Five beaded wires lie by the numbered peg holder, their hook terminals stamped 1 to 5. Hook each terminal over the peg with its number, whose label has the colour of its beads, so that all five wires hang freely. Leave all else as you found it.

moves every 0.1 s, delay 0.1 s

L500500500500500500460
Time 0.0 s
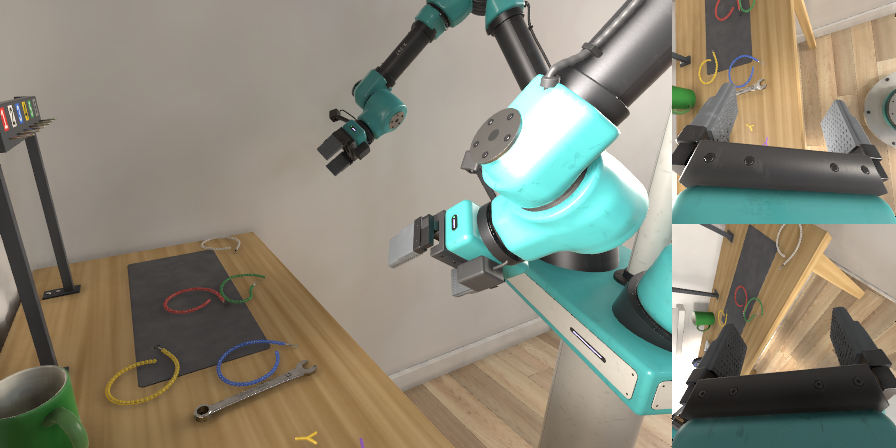C520 R495550501424560476518555581094 L527556365446562557583551522094

L496501500501499499460
L491502500502498497460
L482504500504496495460
L471506499505493493460
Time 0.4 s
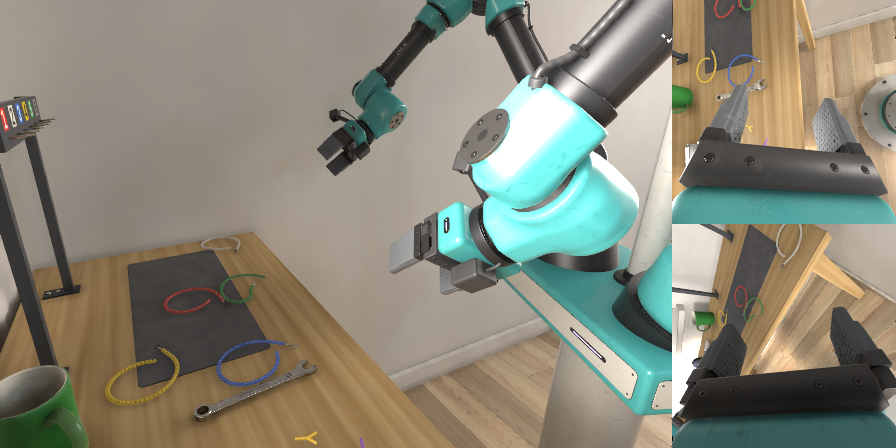C520 R495550501424560476518555581094 L524557365447563557584548525068

L463508498506492492460
L457509499506492493462
L454511500506492494500
L452511500506492494500
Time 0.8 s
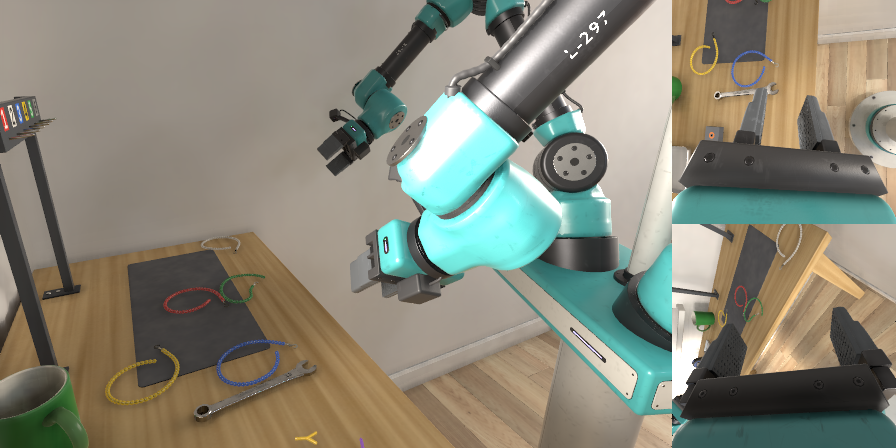C520 R495550501424560476518555581094 L507561365448563557585536539032

L454511499505492495500
L454512500504492496500
L454512500504492496500
L454513501505492496500
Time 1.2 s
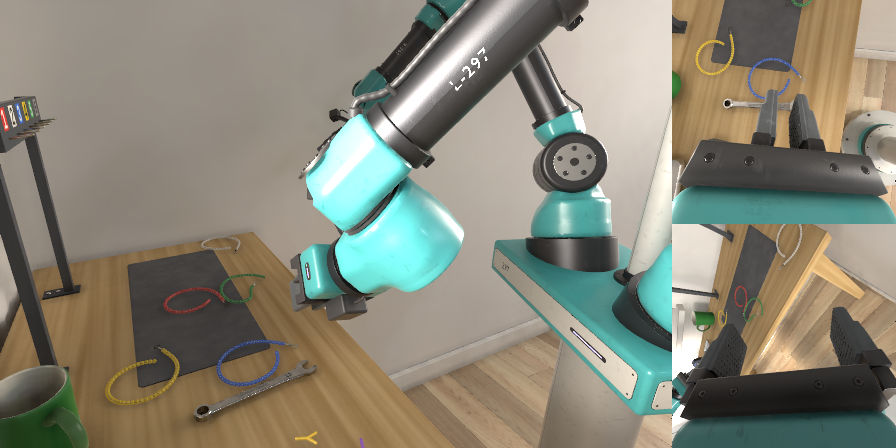C520 R494550501424560476518555581094 L487566365446563556582525551017

L453514501505492496500
L454515502505491496500
L454517503505490496500
L456519504506490495500
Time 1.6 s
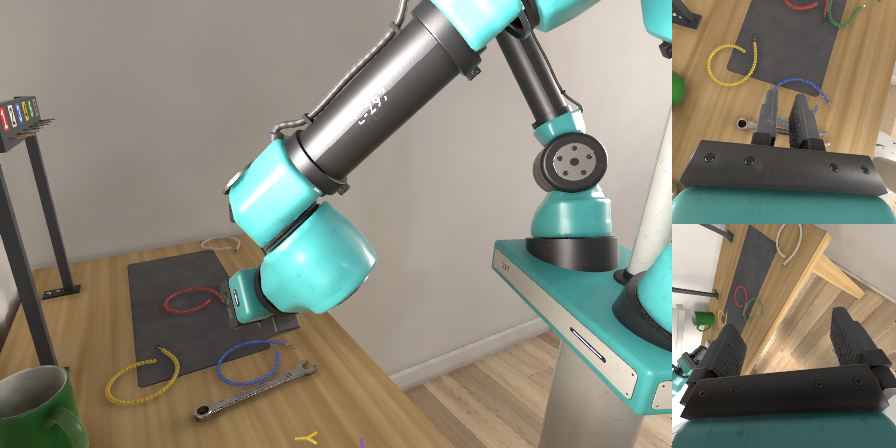C520 R495550501424560476518555581094 L466572365444563554577515562017

L461519506506491495500
L468519507506491494500
L477516506505493495500
L487511505
